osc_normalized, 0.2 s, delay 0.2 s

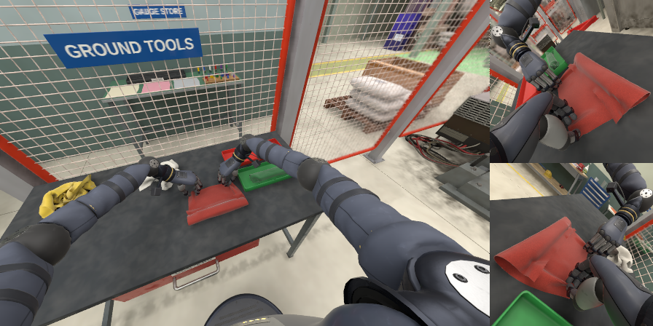R 610 -74 864, 0 1 -100, -21 98 1, 0, tips 16 46 118, 20 59 123, 4 59 122, -12 61 122, -28 63 109. L 595 96 865, 0 -2 -100, -4 100 -2, 16, tips 15 -31 124, 21 -62 125, 4 -61 126, -12 -59 122, -28 -63 109. Base. Head -15 45. Camera 128 -21 1479, 68 -18 -71, -26 -97 0

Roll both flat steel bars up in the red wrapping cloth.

[-0.005, 0.011, 0.000, 0.000, 0.000, 0.000, 1.00, 0.002, 0.007, 0.002, -0.003, -0.007, 0.002, 0.000, -0.011, 0.001, 0.000, -0.007, 0.000, 0.000, -0.007, 0.000, -0.003, -0.012, -0.001, 0.000, 0.000, 0.000, 0.93, 0.000, -0.008, 0.000, 0.000, 0.014, 0.000, 0.000, 0.014, 0.002, 0.000, 0.021, -0.006, -0.002, 0.013, 0.000, 0.000, 0.000, 0.000, 0.000, 0.000]
